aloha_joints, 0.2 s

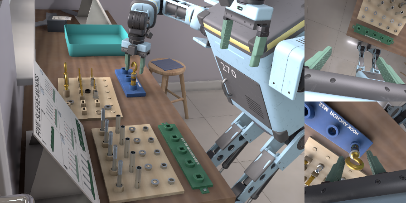R joints 130 78 -101 133 -90 88 12, 374 -340 114, 0 -1 -100, -68 73 0, 54. L joints 24 137 39 109 143 -95 41, 368 278 418, 0 0 -100, 0 -100 0, 110. Torso joints 353. Base. Camera 907 907 689, -40 -79 -47, -91 41 9
[0.419, 2.391, 0.688, 1.895, 2.495, -1.660, 0.723, 1.00, 2.277, 1.361, -1.758, 2.316, -1.565, 1.535, 0.202, 0.49, 0.353, 0.000, 0.000, 0.000]

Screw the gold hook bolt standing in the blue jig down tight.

[0.419, 2.391, 0.689, 1.894, 2.496, -1.660, 0.723, 1.00, 2.244, 1.364, -1.723, 2.318, -1.570, 1.540, -0.304, 0.49, 0.353, 0.000, 0.000, 0.000]
